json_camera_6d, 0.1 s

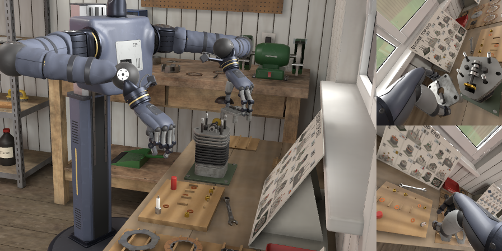R -74 71 1258, -4 96 29, 88 17 -45, 10, tips 15 29 124, 15 64 125, 7 44 74, -10 40 66, -21 39 60. L 166 -58 1634, -4 96 29, -60 -25 76, 77, tips 15 -2 125, 23 -94 126, 6 -94 125, -10 -42 56, -22 -42 51. Base. Camera 608, 4 -96 -29
{"right": {"position": [-0.074, 0.071, 1.258], "rotation": [0.478, -0.235, 0.847, 0.877, 0.172, -0.448], "gripper": 0.010, "thumb": [0.015, 0.029, 0.124], "index": [0.015, 0.064, 0.125], "middle": [0.007, 0.044, 0.074], "ring": [-0.010, 0.040, 0.066], "little": [-0.021, 0.039, 0.060]}, "left": {"position": [0.166, -0.058, 1.634], "rotation": [-0.798, 0.138, -0.587, -0.602, -0.255, 0.757], "gripper": 0.077, "thumb": [0.015, -0.002, 0.125], "index": [0.023, -0.094, 0.126], "middle": [0.006, -0.094, 0.125], "ring": [-0.010, -0.042, 0.056], "little": [-0.022, -0.042, 0.051]}, "base": [0.000, 0.000, 0.000]}

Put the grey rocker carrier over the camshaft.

{"right": {"position": [-0.074, 0.071, 1.258], "rotation": [0.478, -0.236, 0.846, 0.878, 0.172, -0.448], "gripper": 0.010, "thumb": [0.015, 0.028, 0.124], "index": [0.015, 0.064, 0.125], "middle": [0.006, 0.044, 0.073], "ring": [-0.010, 0.040, 0.066], "little": [-0.022, 0.039, 0.059]}, "left": {"position": [0.150, -0.097, 1.601], "rotation": [-0.700, 0.182, -0.690, -0.713, -0.230, 0.662], "gripper": 0.062, "thumb": [0.015, -0.032, 0.123], "index": [0.022, -0.079, 0.127], "middle": [0.006, -0.078, 0.124], "ring": [-0.010, -0.042, 0.057], "little": [-0.021, -0.041, 0.051]}, "base": [0.000, 0.000, 0.000]}
